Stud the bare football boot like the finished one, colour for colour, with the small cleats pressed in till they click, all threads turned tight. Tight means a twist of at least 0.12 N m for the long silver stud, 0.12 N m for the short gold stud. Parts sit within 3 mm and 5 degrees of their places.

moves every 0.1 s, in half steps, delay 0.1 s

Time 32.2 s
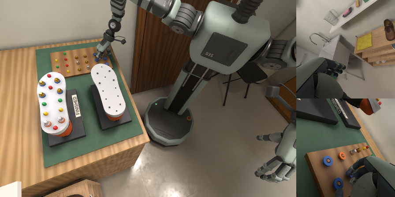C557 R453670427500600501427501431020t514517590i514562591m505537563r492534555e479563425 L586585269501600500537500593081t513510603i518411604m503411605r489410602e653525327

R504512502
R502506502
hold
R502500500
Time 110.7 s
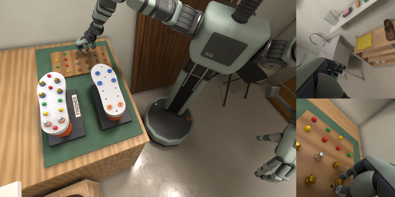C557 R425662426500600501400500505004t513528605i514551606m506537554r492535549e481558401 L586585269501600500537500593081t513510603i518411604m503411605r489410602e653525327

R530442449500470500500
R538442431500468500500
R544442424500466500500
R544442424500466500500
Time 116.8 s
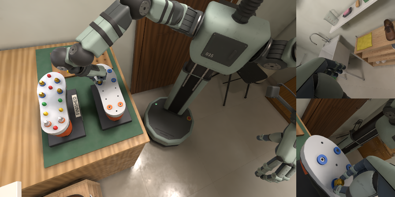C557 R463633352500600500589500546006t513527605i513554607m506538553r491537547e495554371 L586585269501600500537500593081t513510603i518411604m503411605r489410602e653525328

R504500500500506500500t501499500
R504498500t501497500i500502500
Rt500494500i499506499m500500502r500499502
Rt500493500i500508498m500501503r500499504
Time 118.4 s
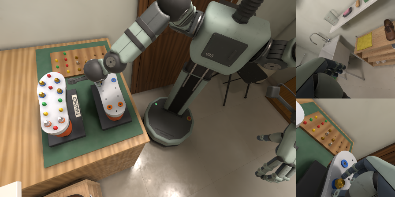C557 R463633352500600500464500593015t513520605i512559605m506536562r492534555e526541356 L586585269501600500537500593081t513510603i518411604m503411605r489410602e653525328

R502498500500396502500
R500498502500396502500
R500498502500394500500
R500498502500394500500
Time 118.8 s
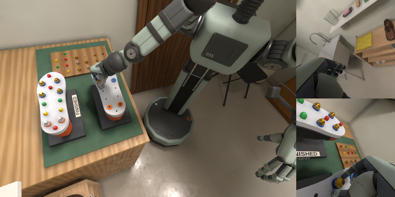C557 R464632352500600501408500539015t513520605i512559605m505536562r492534555e537535358 L586585269501600500537500593081t513510603i518411604m503411605r489410602e653525328

R498500502498396500500
R498500502498398500500
R498498502500400500500e438476549
R498498502500404500500
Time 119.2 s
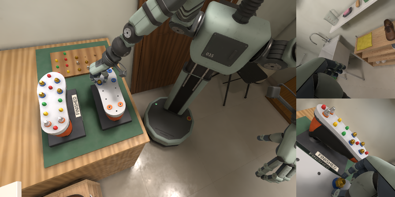C557 R464632352500600501407501464015t513520605i512559605m505536562r492534555e529528367 L586585269501600500537500593081t513510603i518411604m503411605r489410602e653525327

R500498500498404500500
R500498500498402500500
R500498502500398502500
R500498502500394502500
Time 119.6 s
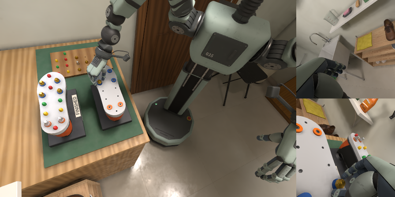C557 R463632352500600501465501406015t513520605i512559605m505536562r492534555e510528384 L586585269501600500537500593081t513510603i518411604m503411605r489410602e653525327

R502500500498392500500
R502500500498394500500
R502498502500394502500
R504498502500396502500
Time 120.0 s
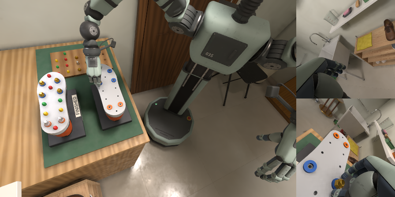C557 R463633352499600500544501410015t513520605i512559605m505536562r492534555e495538390 L585585269501600500537500593081t513510603i518411604m503411605r489410602e653525327

R504498502500396500500
R504498502500396500500
R504500502502396502500e456574506
R504500502502396502500
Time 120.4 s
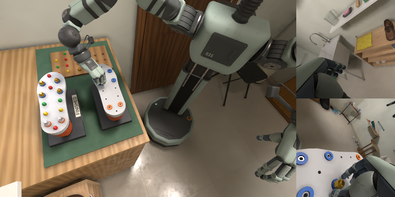C557 R463633351500600500592500461015t513520605i512559605m505536562r492534555e485553390 L586585269501600500537500593081t513510603i518411604m503411605r489410602e653525327

R502496502500398500500
R502496504500398502500t500504500i500497500
R504496504502396502500t500506500i500495500e510526453
R506496501502412502500t500506500i500495500
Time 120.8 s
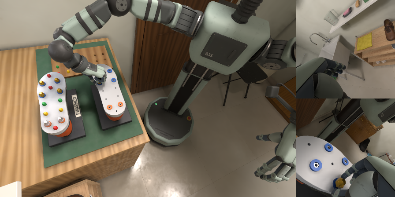C557 R463633352500600500592500538011t513523605i513557605m505536562r492534555e483564385 L585585269501600500537500593081t513510603i518411604m503411605r489410602e653525328

R506496500502454500500t500506500i500495500
R504498502500488500500t500506500i501495500
Rt500506500i501494500
R502498504500500500500t500503499i500496499
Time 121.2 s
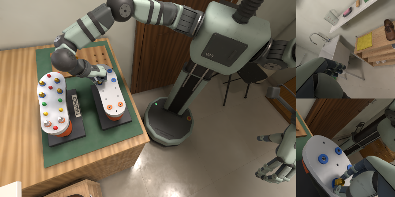C557 R463633351500600500583500556004t512528606i513553606m505536562r492534555e484565382 L586585269501600500537500593081t513510603i518411604m503411605r489410602e653525328

Rt501507497i501492497m500500499r500500499
R504500502500518500500t502511496i502488496m501500497r500500497
R504500502500558500500t502512496i502488496
R504498504500590500500m500500497
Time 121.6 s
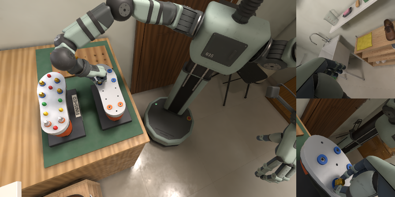C557 R463633351500600501595500530003t512528605i513552605m506536560r492534553e483564385 L586585269501600500537500593081t513510603i518411604m503411605r489410602e653525328

R504498504500604500500m500500497r500500498
R506498503500604500500t502512496r500500498
R506498501500604500500m500500497r500500498
R506496501498604500500e535424507
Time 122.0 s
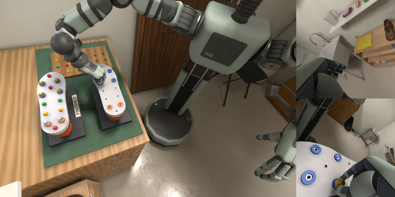C557 R463633351500600501592500461003t512528605i513552605m506536557r492534551e485554390 L585585269501600500537500593081t513510603i518411604m503411605r489410602e653525328

R506496501498604500500t503512496i501490497m500500497r500500498
R504496502500606500500
R504496500500604500500
R506496500500604500500m500501498r500501498
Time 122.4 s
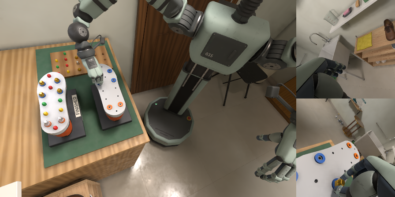C557 R463633352500600501536501407003t512528605i513552605m506536554r492534549e495538392 L586585269501600500537500593081t513510603i518411604m503411605r489410602e653525328

R506496500500604500500
R506498498500604502500
R506498498500604502500
R508496497500602500500
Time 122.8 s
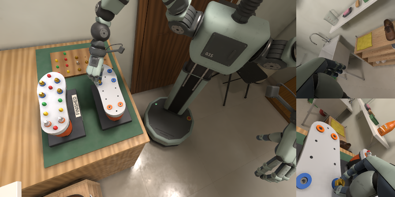C557 R463633352500600501457501410004t512528604i513552605m506537553r492535547e508528388 L586585269501600500537500593081t513510603i518411604m503411605r489410602e653525328

R508498495500600500500
R508500495500596500500e578496429
R508498495500596500500e574508430
R508498495502596500500t505512496r500501499
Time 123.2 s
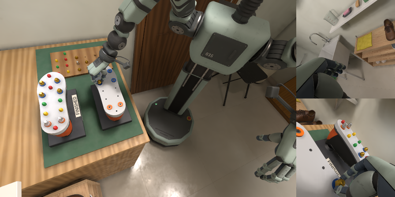C557 R463632352500600500404500471004t511529604i513552606m506537553r492535547e524526374 L586585269501600500537500593081t513510603i518411604m503411605r489410602e653525328

R508500495502600500500
R508500495500604500500
R508500495500606500500
R506500496500606500500
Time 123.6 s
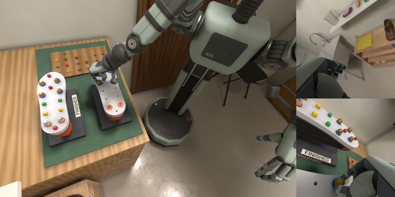C557 R463633352500600500408500539003t513529604i513553606m506537553r492536546e533532362 L586585269501600500537500593081t513510603i518411604m503411605r489410602e653525328

R506500498500604500500
R506500498500606498500t502510497i502488496
R504500498500606496500
R504498500500606496500
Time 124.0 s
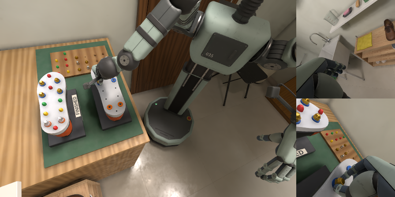C557 R463633351499600500464500593003t514529604i513553606m506537553r492536546e524541358 L586585269501600500537500593081t513510603i518411604m503411605r489410602e653525328

R502498500500604498500
R502500500500604498500
R502500502500606498500
R502498502500604498500t500509497i501491497
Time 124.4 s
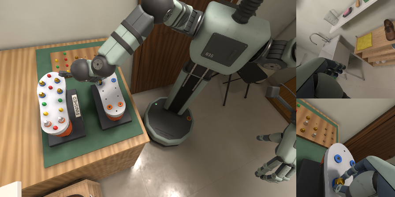C557 R463633351500600501551500586004t514528604i513552605m506537553r492536546e507551361 L586585269501600500537500593081t513510603i518411604m503411605r489410602e653525328

R502498502500604498500t500503499i500497499
R502498504500600500500t500500499i500501500
R502498504500564500500t500499500
Ri500501500
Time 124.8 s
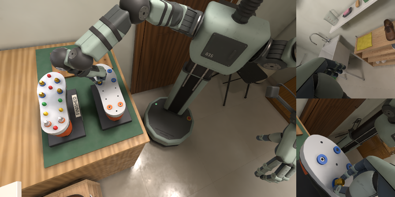C557 R463633352500600501590500544006t513527604i513554605m506537553r492536546e495557369 L585585269501600500537500593081t513510603i518411604m503411605r489410602e653525328

R504498502500502500500t501499500i500501500
R506498500t501498500i500503500
Rt500493500i500505500m500500502r500499502
Rt499494500i500504500m500500505r500498505
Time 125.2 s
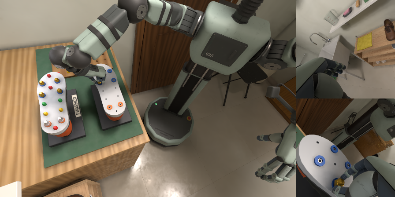C557 R463633351500600501590500543010t514524604i513557605m506537553r492536547e495557370 L586585269501600500537500593081t513510603i518411604m503411605r489410602e653525328

Rt499496500i500502500m500498506r500498507
R502498502498496500500m500499506
R504498502498460500500m500500505r500500504
R504500502500420502500m500500502
